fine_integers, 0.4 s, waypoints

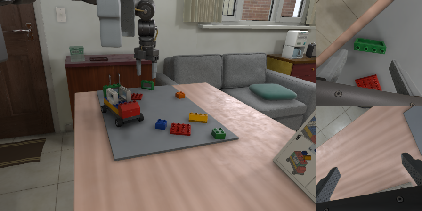R 457 -74 1161, 0 0 -100, 0 100 0, 110. L 441 665 915, 0 -1 -100, 84 -55 0, 76. Base. Camera 510 -375 1184, -1 92 -38, 100 2 2
45722,-7366,116147,1,-31415,3,11000,44056,66525,91468,27588,14931,-57,7557,0,0,0

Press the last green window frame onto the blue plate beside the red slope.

45672,-7438,116155,1,-31414,-3,11000,44397,67375,91039,27097,15871,83,7557,-12,0,1
